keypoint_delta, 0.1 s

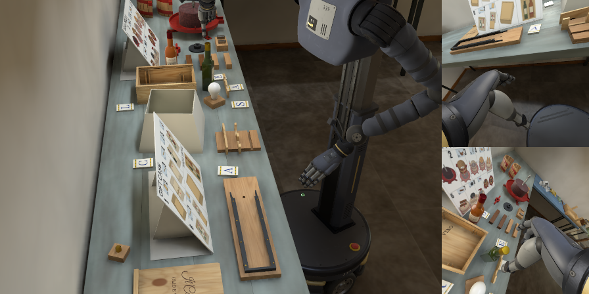R -72 876 1978, 1 100 1, -7 -1 100, 63, tips 15 -6 124, 15 100 125, 6 43 74, -10 40 66, -21 39 60. L 346 1189 1385, -18 95 26, 82 0 57, 96, tips 15 12 123, 21 -106 124, 4 -106 125, -12 -107 122, -28 -104 102. Base. Camera 1960, 0 61 79, 100 0 0

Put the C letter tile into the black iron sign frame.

R504499502499500499498500499t500500500m500500500r500500500l500500500 L503499501499501500499500500 B533501535
